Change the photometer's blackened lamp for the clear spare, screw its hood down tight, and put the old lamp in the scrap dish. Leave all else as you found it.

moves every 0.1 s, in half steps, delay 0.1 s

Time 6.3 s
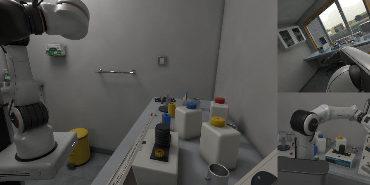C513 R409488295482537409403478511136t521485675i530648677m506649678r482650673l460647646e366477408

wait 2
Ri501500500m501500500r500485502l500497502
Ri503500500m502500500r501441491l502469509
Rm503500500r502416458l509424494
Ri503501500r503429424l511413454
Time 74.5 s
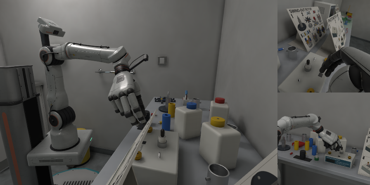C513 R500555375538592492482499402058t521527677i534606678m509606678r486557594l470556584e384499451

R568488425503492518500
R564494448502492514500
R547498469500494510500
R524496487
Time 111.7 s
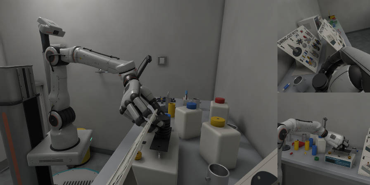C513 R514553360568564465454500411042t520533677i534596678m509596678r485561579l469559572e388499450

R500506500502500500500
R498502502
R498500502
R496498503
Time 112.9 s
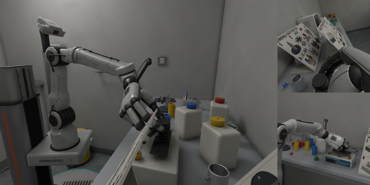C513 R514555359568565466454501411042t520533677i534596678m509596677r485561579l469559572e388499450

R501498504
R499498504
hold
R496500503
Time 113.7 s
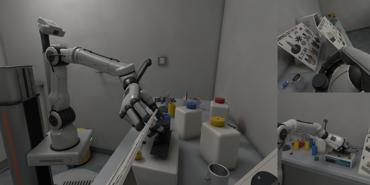C513 R514556360568565466454501411042t520533677i534596678m509596678r485561579l469559572e388499450

R498504500
R498502500
hold
hold
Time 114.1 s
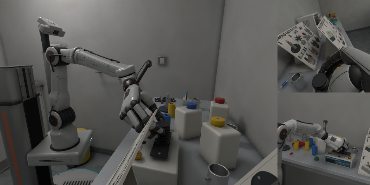C513 R514557360568565466454501411042t520533677i534596678m509596678r485561579l469559572e389499450

hold
R498502500
R498506500
R498510500t505527493
R498508500
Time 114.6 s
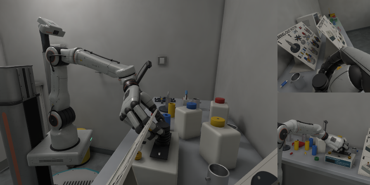C513 R514558359568565466454501411042t520533677i534596678m509596678r485561579l469559572e389499450

hold
R498500502
hold
hold
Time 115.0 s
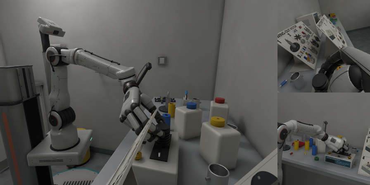C513 R514560360568565466454501411042t521533677i534596678m509596678r485561579l469559572e389499450

R498498500t503520496i499489498m500492498
Rt501507499i500496499m500497499
R498496500t500499500i500501500m500501500
Rt500499500m500501500
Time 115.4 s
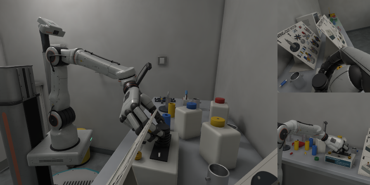C513 R514559360568565466454501411044t521531677i534597678m509597678r485561579l469559572e389499450

Rt500499500i499502500m500502500
R498496500t500498500i500502500m500502500
R492488503t501495500i500507500m500506500r500499502l500499502
R485476507t501494500i500508500m500507500
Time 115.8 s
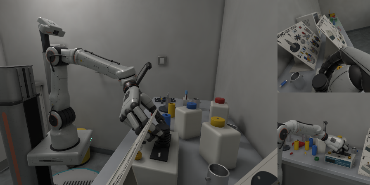C513 R514558360568565466454501411051t521529677i534601679m509600678r485561580l469559572e388499450

R475464511500498502500t501497500i500506500r500497509l500499506
R471460509499492504500t500500499r500498506l502496506
R473470499496476513500t500502500r501496506l502498508
R479486487494462523500i500499500r501498505
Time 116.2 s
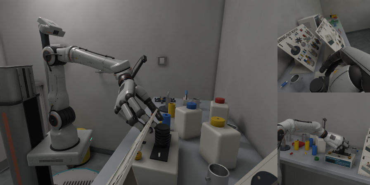C513 R509552362568566469459499409059t521526676i534607679m509606678r486558587l469556578e383499452

R487496482494458525500l500501504
R491502481496458523500l500500503
R492502481495460519500r499501502
R493500483495462517500r499501502
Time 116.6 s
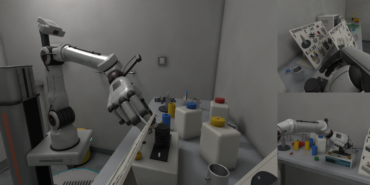C513 R506552358561579489494490401057t521527677i534606679m509606678r486556592l470556584e378499454

R493500483497466515500
R493500485497468515500r500501501
R493500485494468513500
R493502485496468513500r500500501
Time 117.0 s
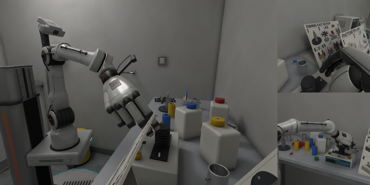C513 R504553356553585500518488402057t521527677i534606679m509606678r486557593l469556585e380499453

R493502485496468513500
R494502487494466511500
R494504487494464511500
R495504485494460513500
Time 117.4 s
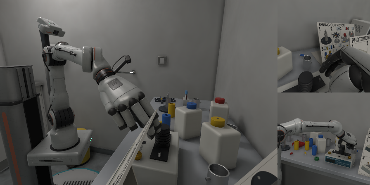C513 R502554353542590510547488413057t521527677i534606679m509606678r486557594l469556585e385499448

R495504483494458513500
R493504483490452514500
R491506481488446514500
R491508481488442514500
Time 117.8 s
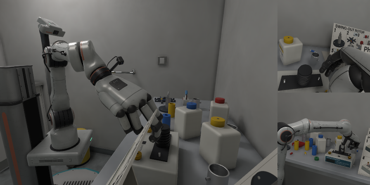C513 R501555350528595515573489433057t521527677i534606679m509606678r486557594l469556585e390500441

R491508481486442513500
R491508481482440513500
R491508483482442513500
R491508485482446513500
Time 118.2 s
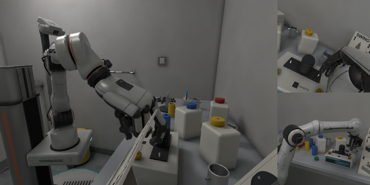C513 R498557345510599510597493478057t521527677i534606679m509606678r486557594l469556585e399505426

R490508488482452513500
R490506492486464511500
R495504497493478507500
R498500500496490503500
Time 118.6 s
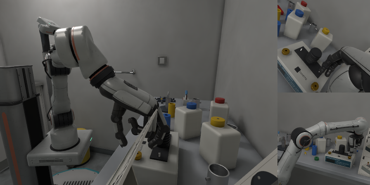C513 R496559342501600500600499506057t521527677i534606679m509606678r486557594l469556585e404509419

R498500500
hold
hold
hold
hold
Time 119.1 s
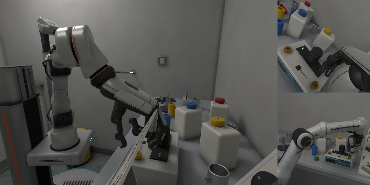C513 R495559342501600499600499507057t521527677i534606679m509606678r486557594l469556585e404509419

R499498504
hold
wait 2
R498512502500498502500t500506500i500493500m500495500
R498528502t500511500m500489500
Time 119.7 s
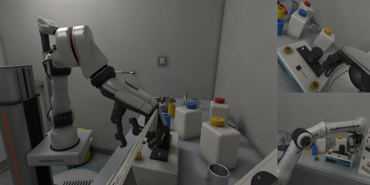C513 R495559342500600499600500508057t521527677i534606679m509606678r486557594l469556585e404509419

R500534502t500505500i500493500m500494500
R499530504t500505500i500495500m500495500
R499524504t500502499i500496499
R498518502500500500500t501511497i499494498m500495498r500501497l501500498
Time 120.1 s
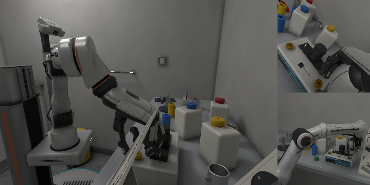C513 R496566342499600500600501508041t521535677i534598679m509598678r486557594l469556585e404509419

Rt500501500i500498500m500499500r500501500l501500500
R498500500t500507499i499496500m500496499r500500498l501500498
Rt499496502i500502501m500501501r500500502l500500501
Rr500500501
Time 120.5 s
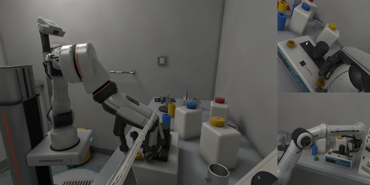C513 R495569342499600500600501508030t522542676i533592678m509594677r486557592l470556583e404509419

Rt500499501i501498500m500499501
Rt500505500i500495500m500496500
Rt500506500m500495500
Rt500506500i500495500m500495500
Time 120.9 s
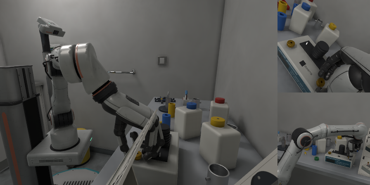C513 R495568342499600500600501508026t521543677i533589678m509591678r486557594l470556585e404509419

Rt500505500i500495500m500495500
Rt500502500i500495500m500495500
Rt500500499i500500499m500495500
Ri500500499m500499500
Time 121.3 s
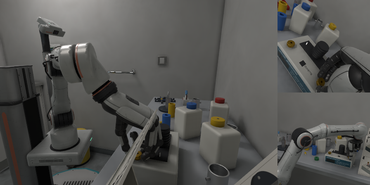C513 R495568342499600500600501508020t521545677i534587679m509586678r486557594l470556585e404509419

Rt501510498i499495499m500498499r500500499l501500499
Rt501516496i499492498m500496497r500500496l501500496
R498496502t501511498i499494499m500497498
R500486502t501511497i499493498m500496498r500500496l501501496
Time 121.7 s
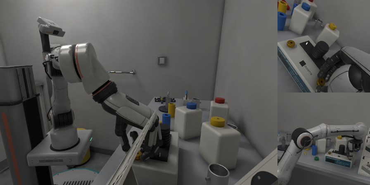C513 R495568342499600500600501508018t521547677i534586678m509585677r486557590l470556581e404509419

R500476502t501513497i499492498m500495498r500500496l501501496
R507470503t501514496r500500496
R515470503r500501496l500501497
R533478504r500501496l500501497
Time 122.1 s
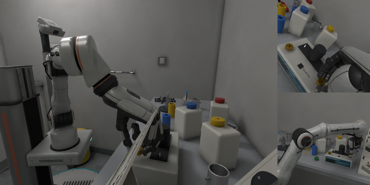C513 R497563343500600500600500508017t521547677i535586678m509585677r486557586l470557578e404510419

R548490506r500501496l500501497
R554498505t502514496i498491497m499494498r499501496l500501497
R552500505t502516496i498490497m499493498l500501497
R540498505t502514496i498491497m500494498r499502498
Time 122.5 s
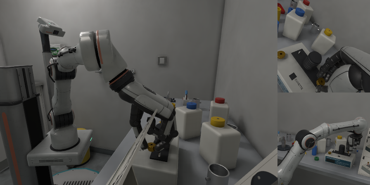C513 R509562343499600500600501508017t521547677i535586678m508585677r486558581l469559573e412515414

R523498504t502516496i498490497
R509496503t502518495i497489496m500493497r500502499
R502498502t502513496i498491497m500496498r500502499
hold
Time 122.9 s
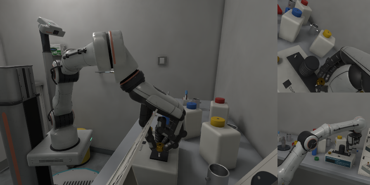C513 R512562344499600500600501508017t521547677i534586678m509585678r486560580l469559572e414516413

hold
R496502501
R496508499500502500500
R496510499500506500500
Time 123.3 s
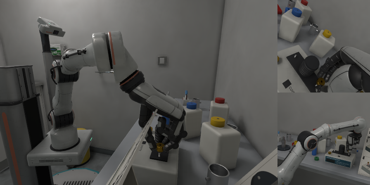C513 R512563343499600500600501508017t521547677i534586678m509585677r486561580l469559572e414516413

R496508501500508498500
R498506502500510498500t502514496m500495498
R498508502500510500500t502513496m500496498
R498508502498510500500
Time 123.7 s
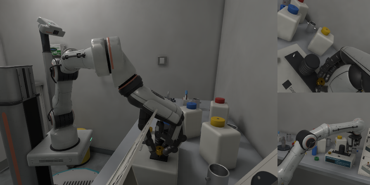C513 R512565343500600501600500501017t522547677i534586678m509585677r486561580l469559572e413514415

R498504502498508500500
R498500502
R498500502500502500500t502515496i498491497
hold
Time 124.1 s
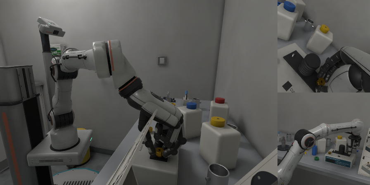C513 R512566343500600500600500496017t521547676i534585678m509585677r486561580l469559572e412513417

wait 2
R498498500500502500500t502511497i498493498m500497499
R498498500500504500500t501504499i499498499m500499499
Rt500499500i500501500m500501500
R500498502498498500500t500499500i500501500m500501500
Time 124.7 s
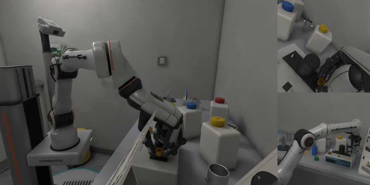C513 R512566343500600501600500495019t521546677i534586678m509586677r486561580l469559572e411513417

R511498502t500498500i500502500m500502500
R521498502500498498500t500498500i500502500m500503500
R522498510m500502500
R518500519t500505499
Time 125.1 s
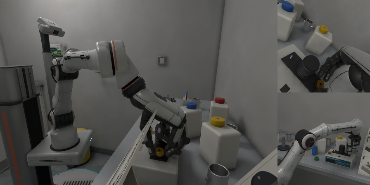C513 R514566343500600500600500496030t521536678i534588678m509588677r486561580l469559572e413514416

R520500521t502510498
R524500518t503513498
R528500509t503517497
R530500497t500521496r501500500l499500500
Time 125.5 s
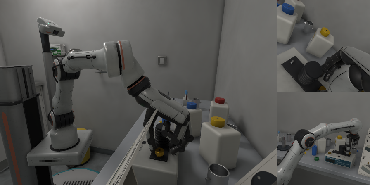C513 R519566347500600501600500496035t526532678i534589678m509588677r486561580l469559572e415514417

R525500481t496521495
R515498473t493512497
R499498472t495503499
R487498476t498494502i500501500m500501500r499500504l501500504
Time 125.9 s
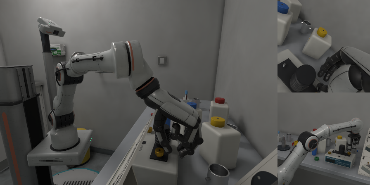C513 R522567342500600500600500496014t521553674i534589678m509588677r487561580l468559572e419519412

R479496484t500491503r499498505l502498507
R475498494t501491503i499501500m500501501r499497510l501498504
R473500507t501490503l500499502
R474500515t502487503r500498504l500500502
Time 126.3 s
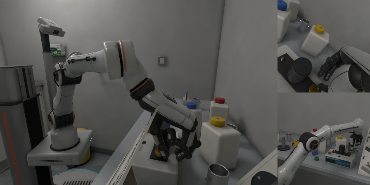C513 R519566339501600500600499497015t519553674i534590678m509589678r486558587l469557578e417519411

R482498522t505485503r500500502
R491500528t509486503r500500501l501500502
R499500531t511493502l501500502
R505498530t511500501
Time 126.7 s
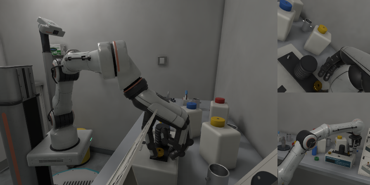C513 R515567342500600500600500497035t517534678i533590678m509589678r486558591l469557580e414515415

R513498524t509506499l500499501
R520498519t506510499l500499501
R526498508t503513498
R526498497t499514498l501499501
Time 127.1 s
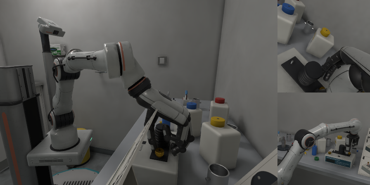C513 R519567347500600500600500496034t530534678i533590678m509589678r486558591l469556582e415515417

R521498484t495514497
R514498477t493509498
R501498471t490507498
R487498474t492500500
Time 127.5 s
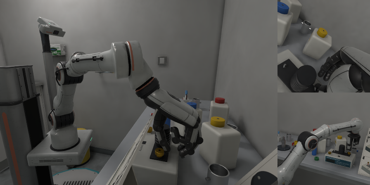C513 R523567343500600500600500496018t526550675i533590678m509589678r486557591l470555582e418518413

R476498482t494497500
R472500491t495494501
R472500505t497492502
R476500514t499489503
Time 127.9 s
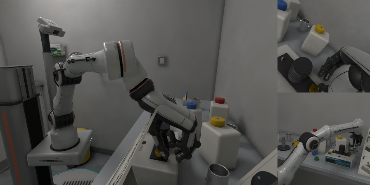C513 R518567339501600500600499496016t516552674i533590678m509589678r486557591l470555582e416518412

R484498521t503488503
R492498526t506489503
R499498531t510493502
R503498530t513498501
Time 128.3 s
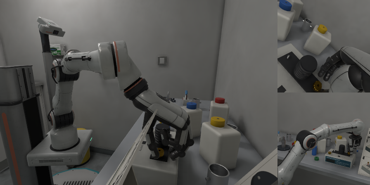C513 R515567343500600500600500497033t512535677i533590678m509589678r486557591l470555582e413514416

R513498526t514504500
R522500520t511510499
R526498511t507514498
R526498499t501517498
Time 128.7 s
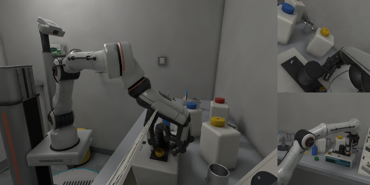C513 R519567347500600500600500496035t529534678i533590678m509589678r486557591l470555582e415514417

R524498486t497515497
R516498475t494511498
R499500472t492505499
R487500474t493501500
